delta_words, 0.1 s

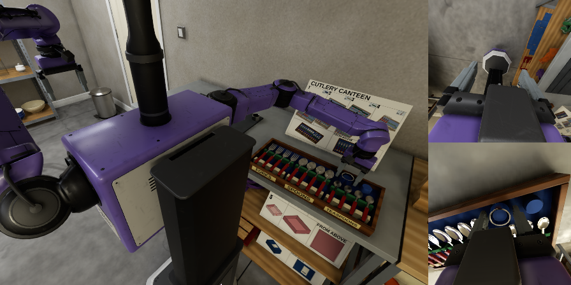R 544 589 568, -1 100 0, 67 1 -74, 56. L -499 304 681, 0 100 0, 67 0 74, 94. Base. Camera 1486, 2 60 80, 100 -3 0

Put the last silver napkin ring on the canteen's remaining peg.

R left 1 up 22 away 2 L right 0 B500500500
